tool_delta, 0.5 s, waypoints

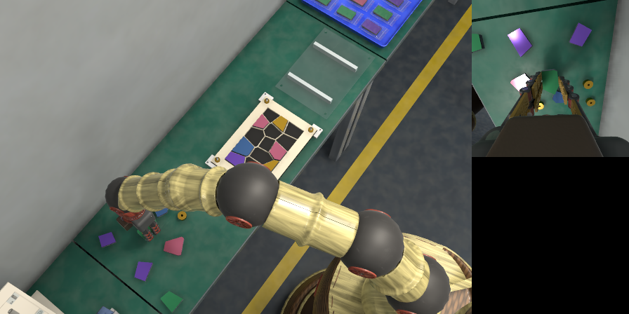R -289 1465 408, 0 100 1, -74 0 68, 37. Base. Camera 1520, -3 92 39, 100 3 0

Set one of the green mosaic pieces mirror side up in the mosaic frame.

R338467489501500571496 B500500500
